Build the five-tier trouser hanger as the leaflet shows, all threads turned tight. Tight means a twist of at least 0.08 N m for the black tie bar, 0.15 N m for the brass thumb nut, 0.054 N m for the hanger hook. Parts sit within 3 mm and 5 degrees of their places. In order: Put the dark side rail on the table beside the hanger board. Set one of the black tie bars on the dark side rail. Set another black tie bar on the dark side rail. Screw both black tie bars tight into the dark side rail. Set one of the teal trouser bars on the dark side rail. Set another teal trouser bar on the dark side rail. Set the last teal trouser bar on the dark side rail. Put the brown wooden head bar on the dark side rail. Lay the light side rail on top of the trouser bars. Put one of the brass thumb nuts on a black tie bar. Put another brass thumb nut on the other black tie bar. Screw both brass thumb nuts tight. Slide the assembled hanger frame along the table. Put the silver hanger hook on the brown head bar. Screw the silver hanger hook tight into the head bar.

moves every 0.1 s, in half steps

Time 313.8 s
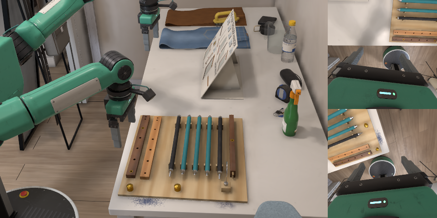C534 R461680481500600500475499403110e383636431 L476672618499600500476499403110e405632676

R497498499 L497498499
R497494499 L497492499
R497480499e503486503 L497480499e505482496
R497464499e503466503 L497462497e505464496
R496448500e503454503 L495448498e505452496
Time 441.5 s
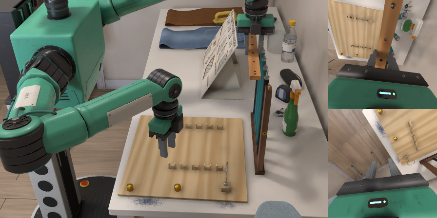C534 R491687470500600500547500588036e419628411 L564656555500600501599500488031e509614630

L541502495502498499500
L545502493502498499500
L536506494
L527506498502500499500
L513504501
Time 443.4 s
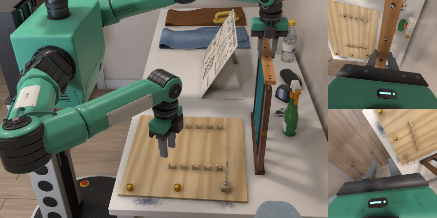C534 R491688470500600500547500588036e419628411 L574659553500600502599500489031e509617618

L496510501
L494508502
L497508503
L500508504
L497508503
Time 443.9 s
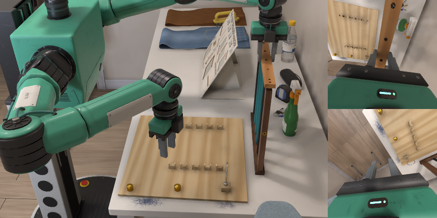C534 R491687470500600500547500588036e419628411 L574662553500600502599500489031e510618618

L497508503
L497508503
L497508503
L497508503
L497508503
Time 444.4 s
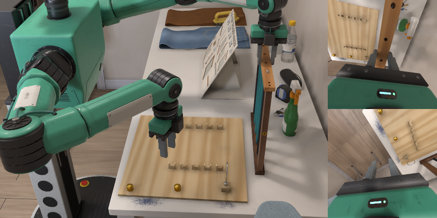C534 R492688470500600500547500588036e419628411 L574664553500600502599500489031e510619619

L497508503
L497512503
L499498503
hold
hold
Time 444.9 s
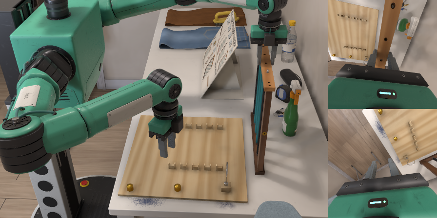C534 R492688470500600500547500588036e419628411 L575665553500600502599500489031e510620619

hold
hold
hold
L497498503500500500517
hold
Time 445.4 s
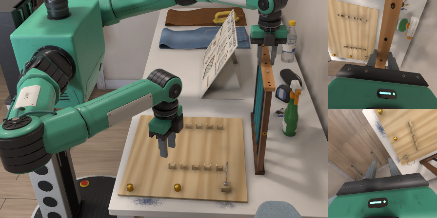C534 R492687470500600500547500588036e419628411 L574665553500600502599500489032e510620619

hold
hold
R495500504500496500500 L497490503
R491502505500490500500 L496474501
R486506508502482499500 L490454502
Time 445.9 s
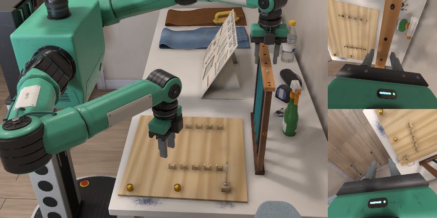C534 R491688470500600500544500590036e419628411 L574663554500600502599501489048e510619619

R481510512504474499500 L478440504
R473516515504466499500 L449450507
R470520518504456499500 L412478506500502500500e496472562
R467526519504446499500 L395512494500506500490
R462534523506438498500 L398534469500512500500
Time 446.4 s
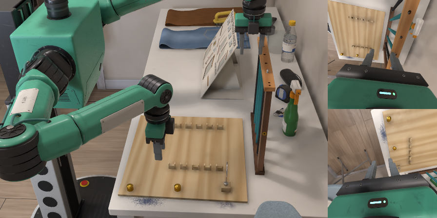C534 R485693473500600504510496599036e415632410 L559655553501600502599500487043e508612629

R456542526507430497500 L408552446499516503494
R454550524509420495500 L416560434499518503500
R453558527510414492500 L422564432498520501500e506524466
R451564530509410490500 L424568437498520501500e506526459
R453570529509408490500 L425572439499518503500e505532457
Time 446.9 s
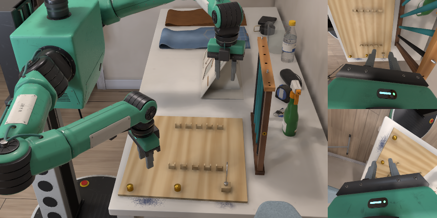C534 R473707480500599511441491580036e409640408 L538670536501600502596500471037e510617624

R457572527508410488500 L429574439499518503500
R463570525508420488500 L436576439498518501500
R466566522508426488500 L436580439497518499500
R469558520506436489500 L436582441498518501500
R473552519506444489500e500522500 L440582444498516501500e495544438
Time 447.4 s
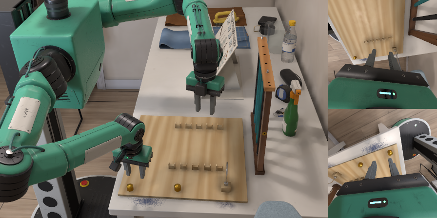C534 R463726486499598518402495521036e407644408 L521692520500600501590501456037e511628611

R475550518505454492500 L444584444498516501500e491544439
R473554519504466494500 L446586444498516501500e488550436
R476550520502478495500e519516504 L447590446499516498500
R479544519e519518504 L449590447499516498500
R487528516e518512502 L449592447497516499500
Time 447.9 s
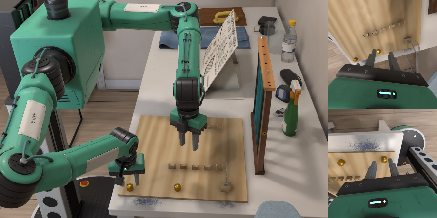C534 R457739490499598521400500493036e410649408 L507716505500600501582500443037e507640595

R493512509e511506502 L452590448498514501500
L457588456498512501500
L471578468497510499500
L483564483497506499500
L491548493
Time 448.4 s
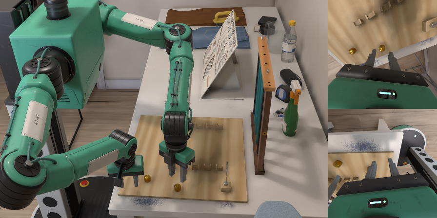C534 R457741491499598521400500494036e412650408 L498738494500600500576500435037e501655583

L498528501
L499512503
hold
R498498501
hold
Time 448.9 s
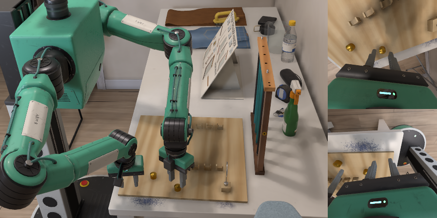C534 R457741491499598521400500494036e412650408 L498742494500600500576500435037e501658582

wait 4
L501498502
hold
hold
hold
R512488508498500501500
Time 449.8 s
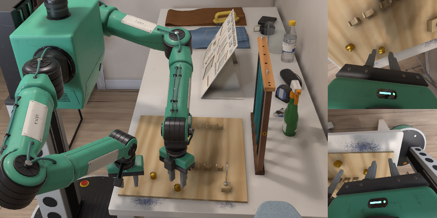C534 R457741491499598521400500494036e412650408 L499742494500600500576500435037e501658582

R525476516494500500500
R539462528489500500500
R547456540487500499500
R558466557480500499500
R564484565478500498500
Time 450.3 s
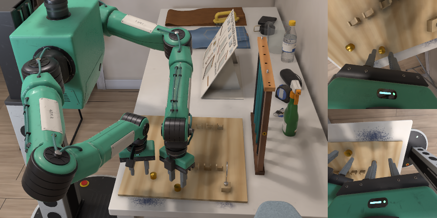C534 R468733499499599511400500494036e433648413 L498742494500600500576500435037e501658582

R553512559480500497500
R540534542487498499500e600512553
R522544524490494502500
R511542506
R504526499
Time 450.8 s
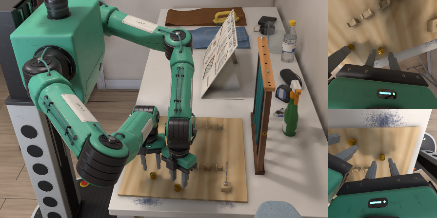C534 R475740508503600500400503494036e456652424 L499742494497600499576501435037e501659583

hold
hold
R499504498502500506500
hold
hold
R500512496504502509500 L488506502500498496500
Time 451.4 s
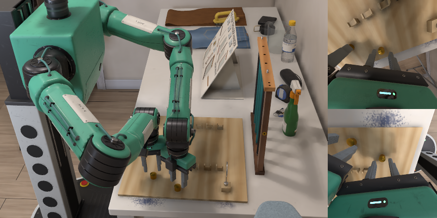C534 R476741508503600499400503493036e456652425 L499742494499600500576501435037e500658582

R502520493504502511500
R503518492 L488502502
hold
L488492502
hold
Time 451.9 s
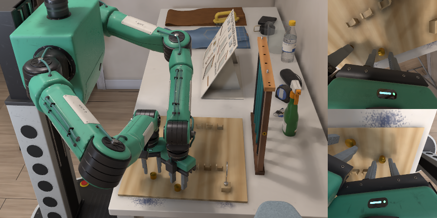C534 R476743508502600499400502493036e456653425 L499744494498600501576502435037e500659582

hold
hold
R502506495 L488490502
R502500495 L486482503
R499498503500500500500 L499498503500500500500
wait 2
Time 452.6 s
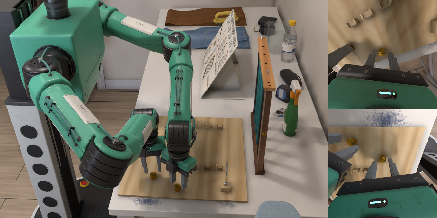C534 R476743508505600498400505493036e457654425 L499744494497600502576504435037e500660582

hold
hold
R496498501
R489498504
R478498511
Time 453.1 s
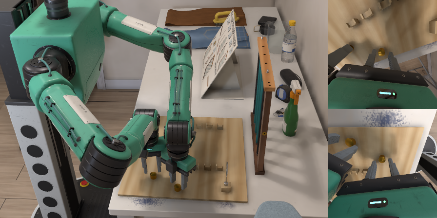C534 R475743509503600499400503493036e456654425 L499744494498600501576502435037e500660582

R469496519
R466494522
R469494519
R475496514
hold
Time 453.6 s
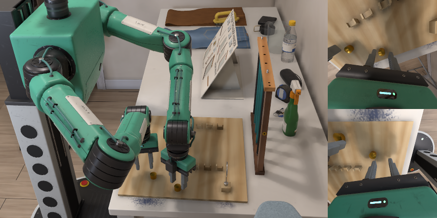C534 R468742513503600499400503493036e458656426 L499744494498600501576502435037e500660582

R493498505
hold
hold
L494504500497500499500
L490512502497500497500
L493520503
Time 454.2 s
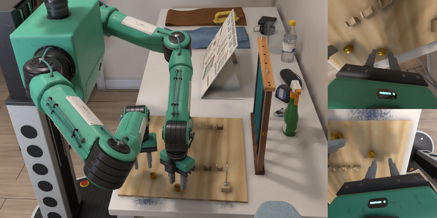C534 R467742513502600499400502493036e458656427 L498745494499600500576500435037e500660582

L496522501
L498516501
hold
hold
L499496503499500498475
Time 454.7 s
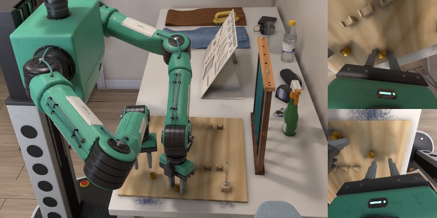C534 R467742513502600499400502493036e458656427 L498749494500600500576500435037e499662582

hold
hold
hold
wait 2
L498480501
L499460503
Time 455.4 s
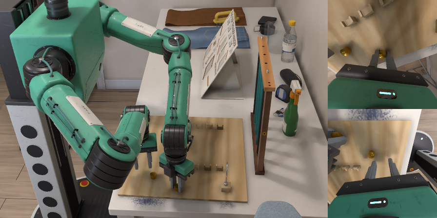C534 R467742513502600499400502493036e458656427 L498748494500600500576500435022e499662582

L502438512500498500500e513462512
L509422524500494500500e521450526
L520406540500488500500e528438545
L525398553501484502500
L531396559501482502500
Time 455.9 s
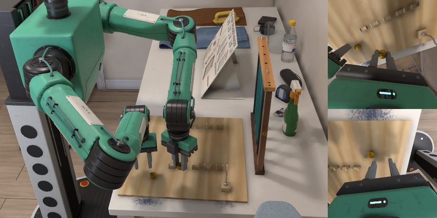C534 R467742513502600499400502493036e458656427 L502727501501600499581499441022e506648591

L532398561501480502500
L533398564502480499500e519440561
L537398567502480499500e515436567
L539402568501480502500e512442568
R500498500 L540406570501478502500
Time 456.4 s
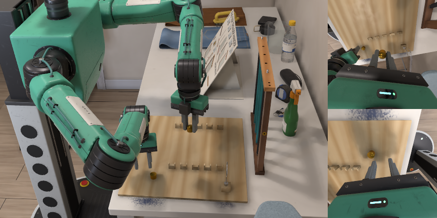C534 R467742513502600500400502493036e458656426 L511700517500600499590499456022e511632609

R509498496 L543410573502478499500
R518498491e496486495 L546410574500478500500
R526498484501502502500 L547414578501478502500
R531498481 L551418581500478500500
R530498482500500504500 L553424582502476499500
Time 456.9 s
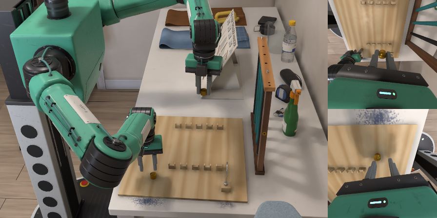C534 R473742510501600500400501494036e456654425 L524678537500600499597500475022e511620629

R521498488 L554428584502476499500e489466566
R510498494 L557434587500476500500e487468565
L558438589500476500500
L561444592500476500500
R501498502 L564450593502476499500
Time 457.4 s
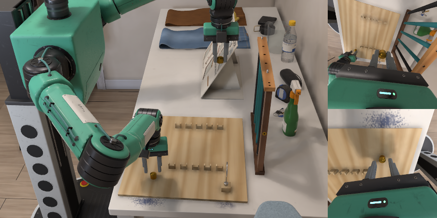C534 R476742508500600500400500493036e455653424 L539661559500600499600500497022e508613647

L567458596502476499500
L567464596500476500500e488492546
L570470597500476500500e488494541
L571474599500476500500e491498533
L572482598502476499500
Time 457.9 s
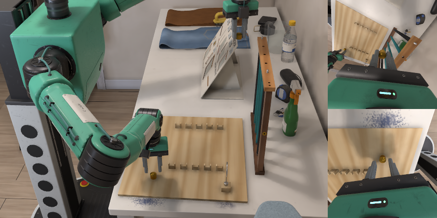C534 R476742508500600500400500493036e456653424 L557652585499600499598501519022e504611660

L570490593502478499500
L568502577502482499500
L563512553499488498500
L551516525499492498500
L534516506
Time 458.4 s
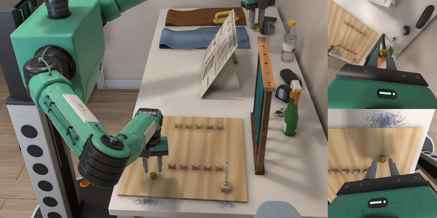C534 R476742508500600499400500493036e456653424 L574654602499600499594501533022e505615661

L516512498
hold
L496498501
hold
hold
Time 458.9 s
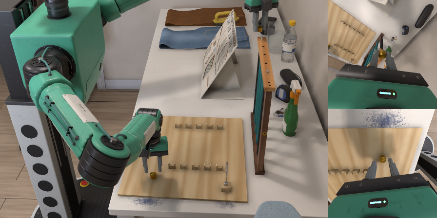C534 R476742508500600500400500493036e456653424 L577655602500600500594500533022e506616660

hold
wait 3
R497500499 L496498500
hold
hold
hold
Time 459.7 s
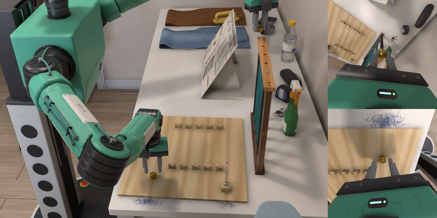C534 R476742508500600500400500493036e455653424 L577655601500600500594500533022e506616660

R496512501
R496526501502502499500
R496532501
R498528501
R498516501
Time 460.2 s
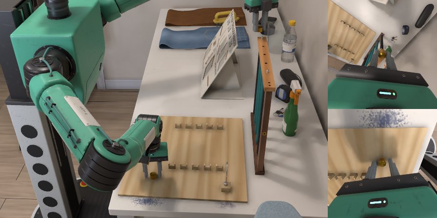C534 R476748508500600500400500494036e456656425 L577655601500600500594500533022e506616660

hold
hold
R498498501500500500476
hold
hold
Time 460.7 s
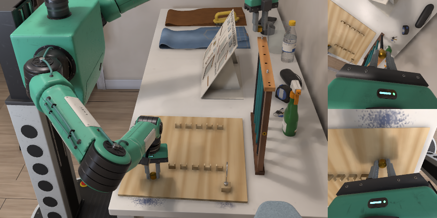C534 R476749508500600500400500494022e455657425 L577655601500600500594500533022e506616660

hold
hold
hold
R498480501
R501460502499498498500e501474497
R508436503499494498500
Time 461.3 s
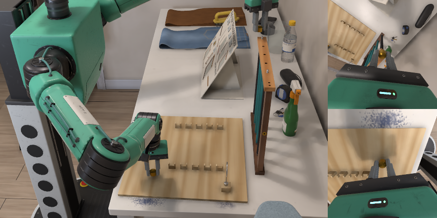C534 R476743508501600500400501493022e455654424 L577655601500600500594500533022e506616660

R514416508500488500500
R526398511498480501500
R536388514498472501500
R543384518500468500500e517430515
R548386518500468500500
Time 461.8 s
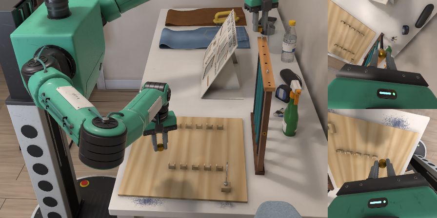C534 R485716511501600500404501472022e456640425 L577655601500600500594500533022e506616660

R552386518500466500500
R555390520500466500500
R559392520500464500500
R564396520500462500500e525450531
R569398523500462500500
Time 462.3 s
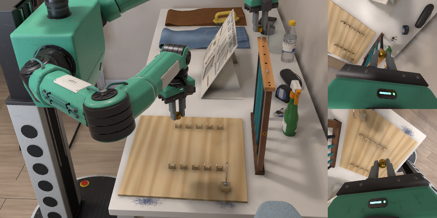C534 R501688516500600501418500442022e461625431 L577656601500600500594500533022e506616660

R573402523499462498500
R580406523499460498500
R584412523499458498500
R591420525500456500500e546472557
R596428527499456498500
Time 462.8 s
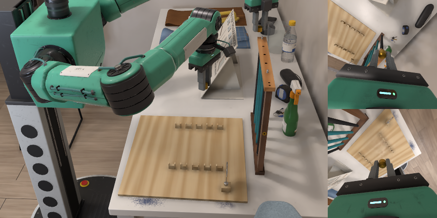C534 R524665522500600501446500416022e471616443 L577655601500600500594500533022e506616660

R603436527499456498500
R607446527499456498500
R611456526499454498500
R613464527499454496500e553496593
R616474528499456496500e554500606
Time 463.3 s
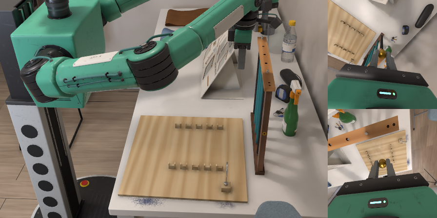C534 R553652529500600501484501401022e484614463 L577655602500600500594500533022e506616660

R615486526499458498500e550506613
R606502519499466498500
R588514511499476496500
R561520502499488496500
R537520496
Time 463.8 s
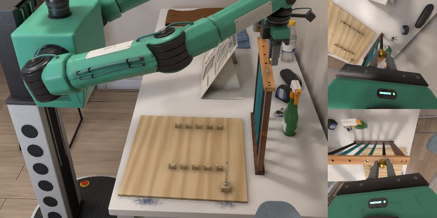C534 R576654533499600501507501400022e494616488 L577656602500600499594500533022e506615660

R517512493
R505504496
hold
hold
hold
hold
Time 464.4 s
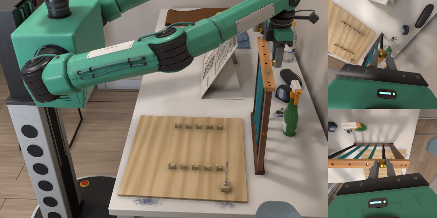C534 R578655533500600500506500400022e495617491 L577655602500600500594500533022e506615660

hold
R494498496
hold
hold
hold
R482502498 L501500487
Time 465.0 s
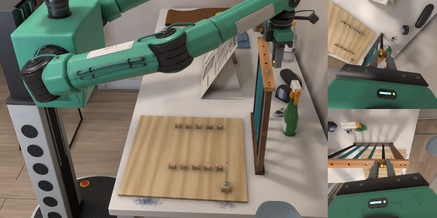C534 R578655532500600500506500400022e495617490 L577655602500600500594500533022e506615660

R470504494 L507502474
R467506491 L507506467
R474508493 L504508473
R482506498 L501506487
hold
